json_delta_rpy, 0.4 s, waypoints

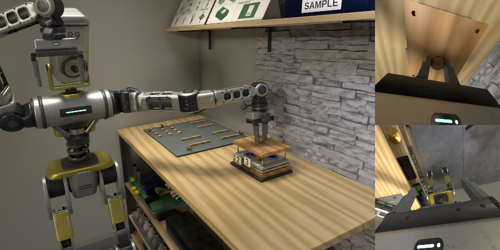R 337 -52 452, 0 0 -100, 0 -100 0, 110. L 399 683 137, 10 0 -99, 0 100 0, 31. Base. Camera 1311 -124 571, -85 43 -29, 46 89 -4

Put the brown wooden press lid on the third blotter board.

{"right": {"position": {"x": -0.2, "y": -0.3, "z": 0.0}}, "left": {"position": {"x": 0.7, "y": 0.6, "z": -10.0}, "grip": 0.00}}
